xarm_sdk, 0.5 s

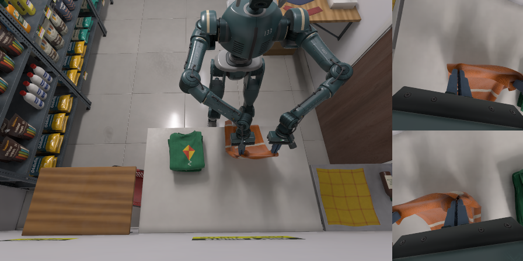R 594 -52 148, 37 6 -93, 2 -100 -6, 3. L 593 117 150, 37 -7 -93, -3 -100 6, 4. Base. Camera 920 -268 1182, -40 -1 -92, 1 100 -2
right.set_servo_cartesian([594.4, -51.8, 148.4, -176.5, -21.9, 0.1])
right.set_gripper_position(24)
left.set_servo_cartesian([593.3, 117.2, 150.5, 176.1, -21.8, -0.1])
left.set_gripper_position(31)
base.move(0.0, 0.0, 0.0)

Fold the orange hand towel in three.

right.set_servo_cartesian([594.7, -53.2, 149.6, -176.5, -21.9, 0.0])
right.set_gripper_position(27)
left.set_servo_cartesian([592.9, 117.2, 150.9, 176.2, -21.8, -0.1])
base.move(0.1, -0.1, 0.0)
